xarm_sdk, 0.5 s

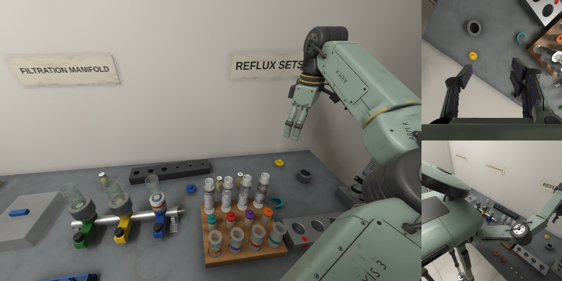R 688 -327 1087, 0 0 -100, -69 73 0, 72. Base. Camera 245 -8 1353, 83 -7 -55, -8 -100 0
arm.set_servo_cartesian([687.7, -327.2, 1086.6, -179.9, -0.1, -136.7])
arm.set_gripper_position(508)
base.move(0.0, 0.0, 0.0)

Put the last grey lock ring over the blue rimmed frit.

arm.set_servo_cartesian([687.5, -326.8, 1087.0, -179.8, -0.2, -136.7])
base.move(2.1, -10.0, 0.0)
